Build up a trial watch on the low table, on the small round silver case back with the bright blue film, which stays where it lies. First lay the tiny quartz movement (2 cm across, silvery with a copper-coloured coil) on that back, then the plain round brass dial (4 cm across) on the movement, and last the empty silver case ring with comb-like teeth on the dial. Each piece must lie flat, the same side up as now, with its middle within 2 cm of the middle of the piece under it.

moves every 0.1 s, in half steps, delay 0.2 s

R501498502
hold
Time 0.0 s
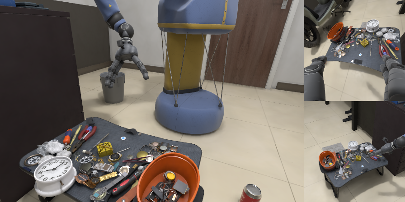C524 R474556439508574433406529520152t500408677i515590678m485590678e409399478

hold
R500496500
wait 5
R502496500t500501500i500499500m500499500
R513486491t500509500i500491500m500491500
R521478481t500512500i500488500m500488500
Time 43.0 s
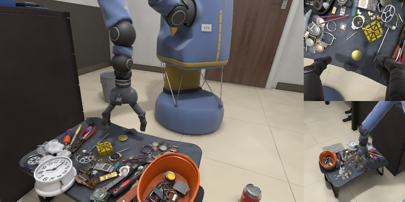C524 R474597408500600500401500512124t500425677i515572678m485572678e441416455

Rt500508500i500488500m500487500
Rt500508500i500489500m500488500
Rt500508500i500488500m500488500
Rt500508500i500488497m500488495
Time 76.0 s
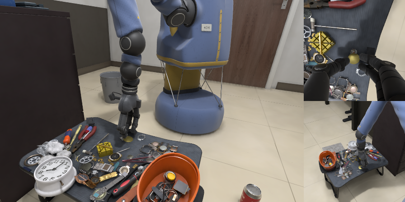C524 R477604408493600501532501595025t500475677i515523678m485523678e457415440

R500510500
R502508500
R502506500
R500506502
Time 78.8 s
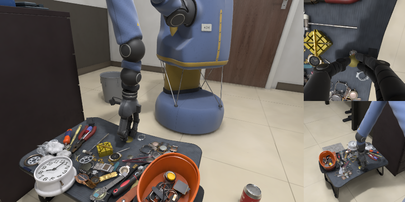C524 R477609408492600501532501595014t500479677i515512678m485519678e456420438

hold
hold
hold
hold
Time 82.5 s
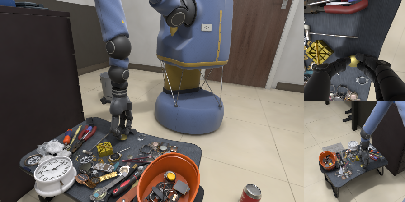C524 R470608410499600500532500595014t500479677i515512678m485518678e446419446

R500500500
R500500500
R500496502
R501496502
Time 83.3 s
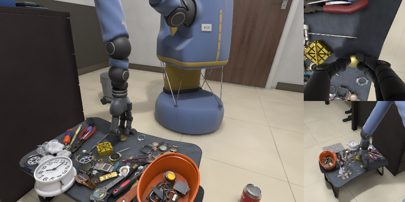C524 R470608410499600500532500595013t500479677i515512678m485518678e446420446

Rt500504499i500497499m500498499
Rt500501499i500503499m500501499
Rt500497500i500509500m500504500
Rt500495500i500512500m500505500
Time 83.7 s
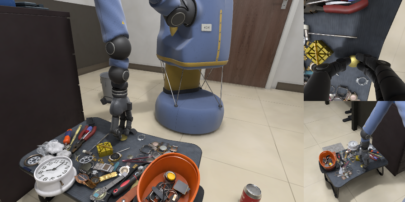C524 R470608410499600500532500595014t500479677i515512678m485519678e446420446

Rm500505501
Rm500503500
hold
hold
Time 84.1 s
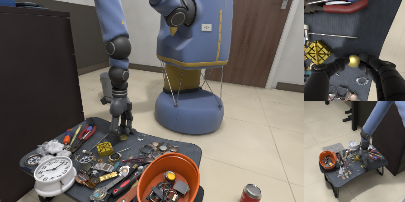C524 R470608410499600500532500595026t500475677i515524678m485524678e446420446

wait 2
R500494500
R500488500
R500482500
R500476502
R500472502
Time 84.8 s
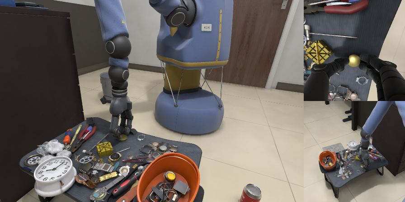C524 R470607410499600500532500595027t500474677i515524678m485524678e446419447

R502470500
R502472500
R501472502
R500476502
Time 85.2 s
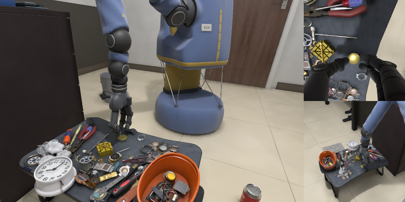C524 R470601410499600500532500595027t500474677i515524678m485524678e447414450

hold
hold
hold
hold
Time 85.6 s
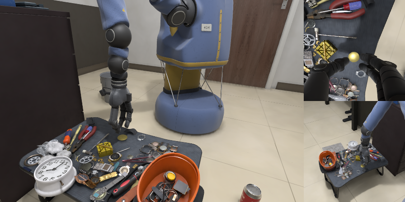C524 R470599410499600500532500595027t500474677i515524678m485524678e447412451

hold
R502496500
hold
R502496500
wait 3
Rt500492503i500508503m500508503
Rt500476506i500525505m500528506
Rt500449504i500547504m500544504
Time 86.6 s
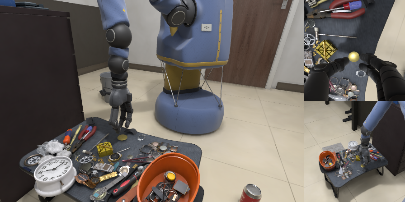C524 R470599410499600500532500595028t500474677i515525678m485524678e447412451

Rt500447499i500550499m500555497
Rt500461495i500542495m500541495
Rt500481495m500524495
Rt500489496i500511497m500509497
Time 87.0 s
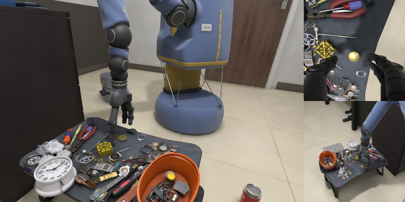C524 R470599410499600500532500595130t500422681i515573682m485575682e447412451

hold
R502496500500502500500t500501499i500498499m500498499
R508496500500514500500t500512500i500489500m500489500e497508495
R515498500500528500500t500512500i500489500m500488500e495512495
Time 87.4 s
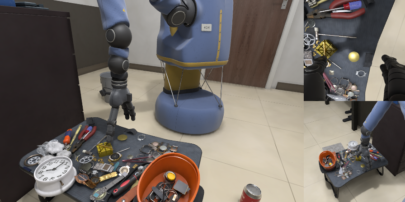C524 R470599410499600500533500595152t500407677i515590678m485590678e447412451

R520498501500538500500t500511499i500489499m500489499e490516498
R524498502500540500500t500508499i500490499m500490499e488518499
R527496501498540500500t500507500i500489500m500489500e488518499
R525498500498538500500t500506500i500488500m500488500e488520497
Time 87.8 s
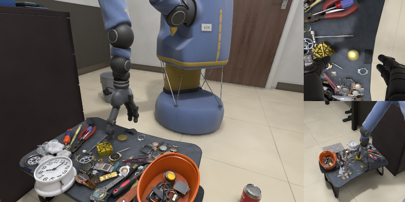C524 R473599410499600500548500588134t500420677i515577679m485577678e447413451

R527498501500538498500t500506500i500488500m500487500e489520495
R526500503500538498500t500507500i500488500m500488500e491520494
R527498501500540500500t500508500i500488500m500488500
R526500503500540500500t500508500i500488500m500488500
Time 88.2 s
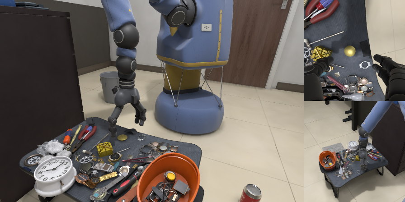C524 R479599410500600500573500568108t500430677i515561678m485561678e444416451

R527500501500538500500t500509500i500488496m500488496
R525502500500538500500t500509500i500488491m500488491
R525502500500538500500t500510500i500487484m500487484
R525502500500540500500t500510500i500488486m500488486e496522491
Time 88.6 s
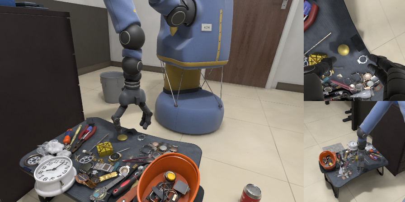C524 R484600410500600500589500545083t500440677i515546676m485546676e443419449

R524506502500540500500t500511495i500489491m500489491e497522489
R525506500499538498500t500512489i500490497m500490497e497524489
R524508502499538498500t500512484i500489499m500489499e494524490
R522510502500540500500t500512487i500488500m500488500e495528488
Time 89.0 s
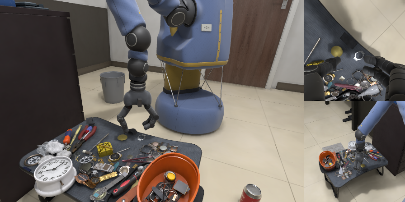C524 R489601410499600500599500517055t500453674i515531661m485531660e443423448

R522512502500540500500t500510492i500495500m500495500e498532485
R521510499500538500500t500507497i500495500m500495500
R518506501500538500500t500506499
R512504501500536500500t500505500
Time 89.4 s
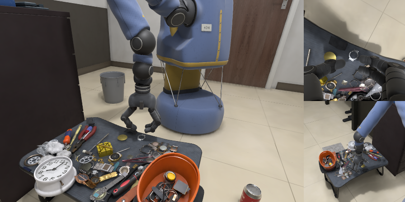C524 R493604410500600500600500492030t500467659i515520660m485520660e443427446

R508500502499524498500t500508500
R504498501499510498500
R502496500500502500500t500506500
R500496500t500500499i500499500
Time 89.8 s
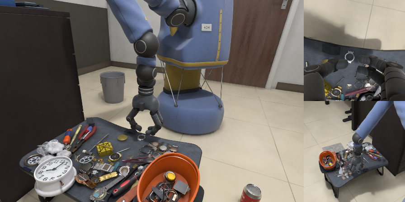C524 R496605410500600500595500468019t500476659i515518660m485518660e441430445

R500498500t500502500i500500499
R502502500t500501500i500499500m500499500
R504506501i500501500m500500501
R502508500t500502500m500501500
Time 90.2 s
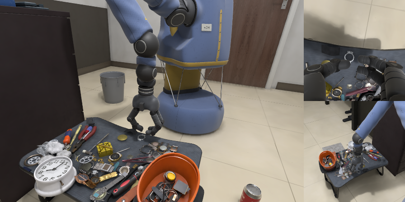C524 R496605410500600500595500468016t500479658i515517660m485517660e442430444

R500508500m500501500
R500508502
R500508502
R500508502
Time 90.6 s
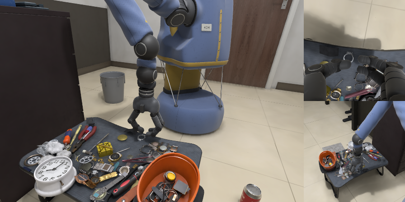C524 R497607410500600500595500468014t500481658i515518660m485518660e442432443

R500510500
R500510500m500499500
R502508500
R502508500
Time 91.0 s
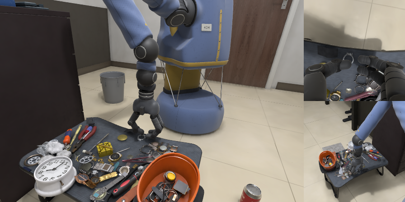C524 R496610410500600500595500468014t500481658i515518660m485518660e442434442

R501508502
R500508502i500499500e504510493
R500508500e504510493
R500508500e502512492
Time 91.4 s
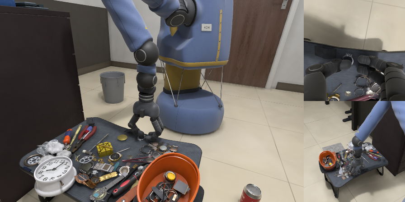C524 R497613410500600500595500468014t500481658i515518660m485517660e443436441

R500506500e500512494
R500504502e499510496
R500496502t500499501
hold
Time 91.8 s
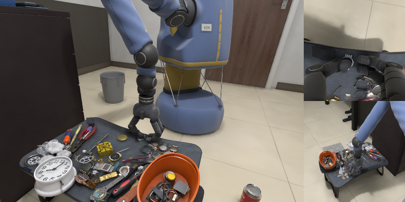C524 R497614409500600500595500468013t500482658i515517660m485517660e444436440

hold
hold
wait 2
Rt500505500i500495500m500495500
hold
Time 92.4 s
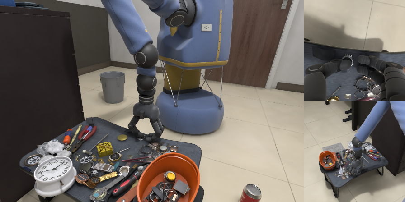C524 R497614410500600500595500468013t500481659i515517660m485517660e443436440

Rt500505500i500495500m500495500
R502498500t500504500i500495500m500495500
Rt500498500i500495500m500495500
Ri500495500m500495500
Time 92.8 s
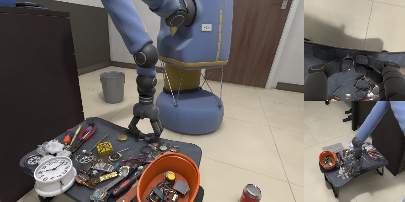C524 R496614410500600500595500468003t500486659i515512660m485512660e443436440

Rt500500499i500500499m500500499
R500498502t500505498i500499498m500498498
Rt500507498i500498498m500498498
R500498500
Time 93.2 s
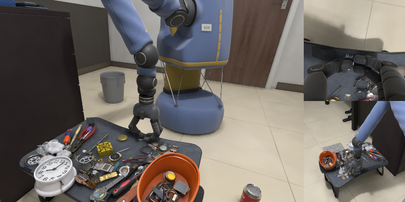C524 R497614410500600500595500468000t500486658i515508659m485508659e444436440

R500498500
Ri500497499m500497498
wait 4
R500492500
R500484502
R498476501
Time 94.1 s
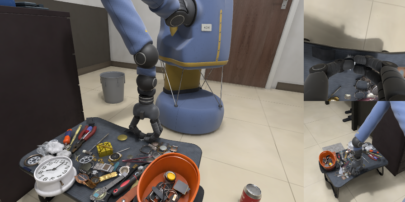C524 R497614410500600500595500468000t500489658i515508659m485508659e443436440

R494470500
R478466498
R459468498
R445476496
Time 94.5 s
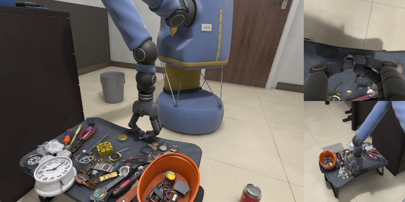C524 R495610410500600500595500468000t500489658i515508659m485508659e441433444

R443484496e471494534
R442490493e476496529
R442496493e480500524
R452502496e483506516
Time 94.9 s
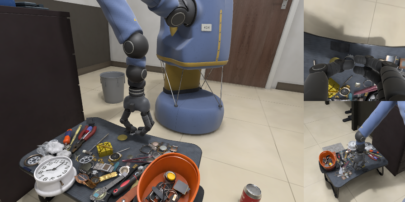C524 R485606409501600500595500468000t500489658i515508659m485508659e434431452

R464506497e488512507
R478510498e492514500
R492510500t500504498m500497500e495516495
R500506502e497514495
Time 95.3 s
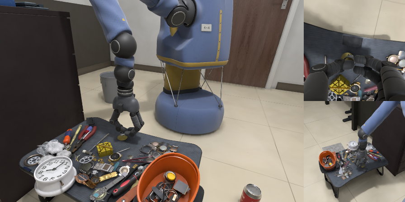C524 R475607407500600500595500468000t500489658i515508659m485508659e431431455

Re499508498
hold
R500496500
R500498500
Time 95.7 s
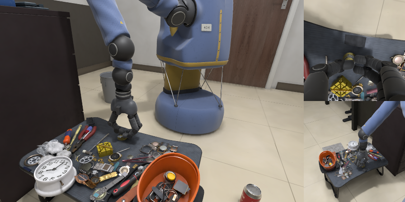C524 R475609408500600500595500468000t500489658i515508659m485508660e431432455

R502502500
R502506500
R502508500
R500508502
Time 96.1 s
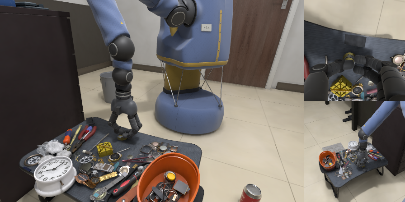C524 R475609408500600500595500468000t500489658i515508659m485508660e431433454

R500506502498500500500
R500502500
R500500500
R500500500
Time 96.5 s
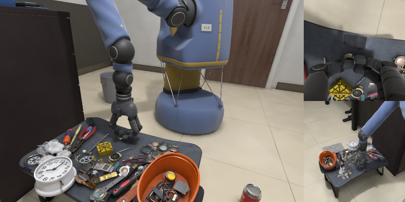C524 R475611408500600500595500468000t500489658i515508659m485508660e431435454

hold
R502500500
hold
R500500502
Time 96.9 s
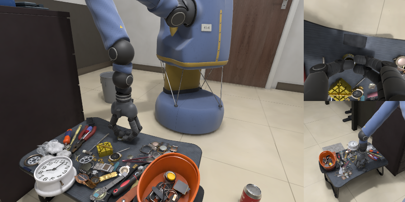C524 R475612407500600500595500468000t500489658i515508659m485508660e431436454

hold
hold
hold
hold
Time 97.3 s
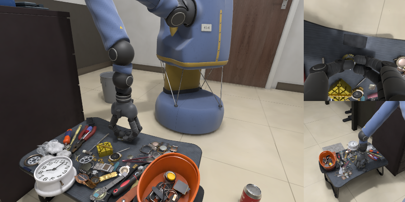C524 R475612408500600500595500468000t500489658i515508659m485508660e431436454

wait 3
Rt500505497m500497498
R502496500t500503498i500499499m500498498
Rt500501500i500499500m500499500
Rt500498500i500501500m500501500
Rt500497500i500503500m500503500
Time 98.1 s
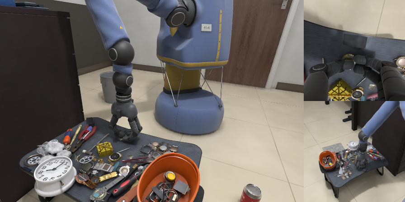C524 R475612407500600500595500468000t500489658i515508659m485508660e431436454

Rt500495500i500505500m500505500
Rt500495500i500507500m500508500
Rt500496500
Ri500504501
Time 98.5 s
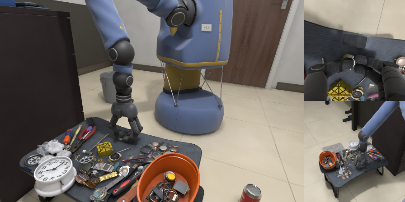C524 R475612407500600500595500468005t500484658i515512659m485512660e431436454

hold
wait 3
R500494500
R502494500
R502492500
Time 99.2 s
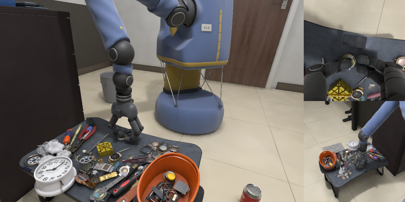C524 R475612407500600500595500468011t500482658i515516660m485517660e431436454

R502492500
R502488500
R502482500
R502474500
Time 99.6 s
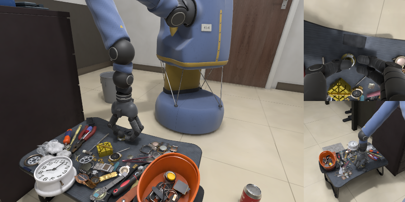C524 R475611407500600500595500468011t500482658i515516660m485517660e431435454

R500466502
R500460502
R500458502
R500464502
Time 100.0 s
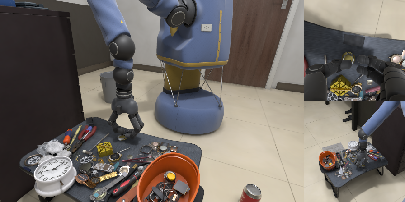C524 R475606407500600499595499468011t500482658i515516660m485517660e431430457

hold
hold
R500498500
hold
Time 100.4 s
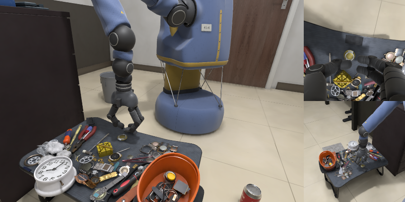C524 R475601407500600499595499468011t500482658i515516660m485517660e431427459

R501488502496500501500t500493500i500507500m500507500
R504472507488500505500t500485502i500516500m500515500e501480513
R507456514481500510500t500482502i500518501m500518501e503466521
R509444521477500511500e502454532
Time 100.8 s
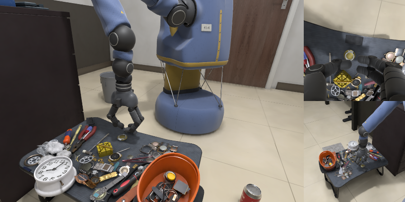C524 R475601407500600499595499468014t500481658i515517660m485518660e431427459

R512442532477500511500
R518446542479500511500
R521454547479500509500
R522458551479500509500
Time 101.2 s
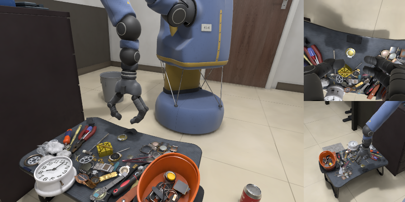C524 R477589412492598482595501468049t500463660i515535661m485535661e432414467

R523464549477500509500
R518472542479500511500
R512482526481500510500e505502489
R507490512
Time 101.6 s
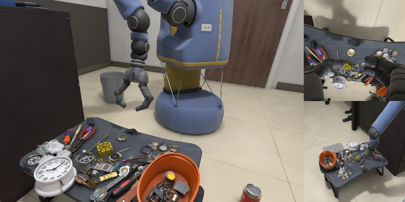C524 R482581421486593467595502468050t500463660i515535661m485535661e433410470

hold
hold
hold
hold
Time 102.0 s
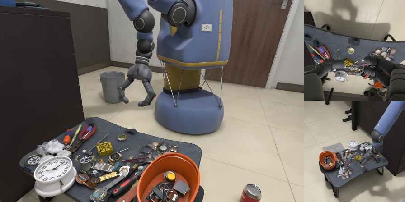C524 R483580424483590461594504467050t500463660i515535661m485535661e434410469

hold
hold
hold
hold
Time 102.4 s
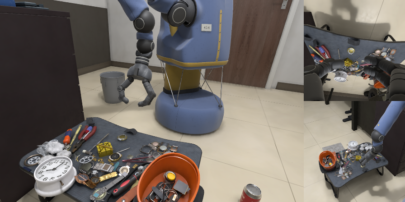C524 R483580424483591461594504467050t500463660i515535661m485535661e434410469

hold
hold
hold
hold
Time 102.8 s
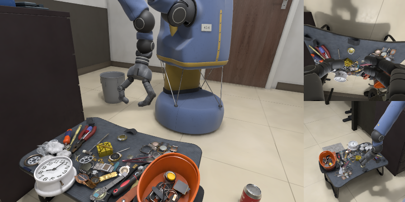C524 R483580424483591461594504467050t500463660i515535661m485535661e434410469

done
